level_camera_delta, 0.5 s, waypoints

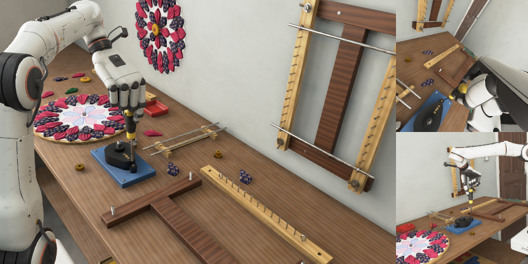R -173 493 929, 4 100 -1, 74 -4 -67, 12, tips 24 43 176, 22 89 178, 9 64 89, -14 62 79, -31 59 72. Base. Camera 1524, 3 50 86, 100 -5 0

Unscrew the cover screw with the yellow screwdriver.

R501506500501419500488t502536487i507464485m500500500r500500500l501499501 B500500500
